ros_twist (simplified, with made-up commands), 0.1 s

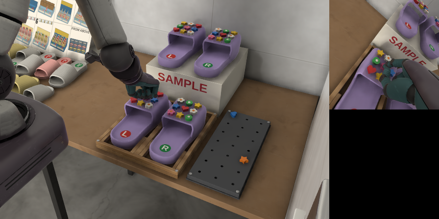R 430 -83 90, -5 0 -100, 100 0 -5, 0, tips 33 78 94, 29 110 122, 6 40 64, -10 38 58, -22 38 54. Base. Camera -233 -516 656, 71 37 -59, 46 -89 0

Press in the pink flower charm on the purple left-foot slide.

twist: {linear: {x: -0.028, y: -0.004, z: -0.032}, angular: {x: 0.00, y: 0.00, z: 0.00}}
gripper: {position: 0.000}
thumb: {thumb_x: 0.000, thumb_y: 0.000, thumb_z: 0.000}
index: {index_x: -0.002, index_y: 0.011, index_z: 0.003}
middle: {middle_x: 0.000, middle_y: 0.000, middle_z: 0.000}
ring: {ring_x: 0.000, ring_y: 0.000, ring_z: 0.000}
little: {little_x: 0.000, little_y: 0.000, little_z: 0.000}
cmd_vel: {linear: {x: 0.000, y: 0.000}, angular: {z: 0.00}}
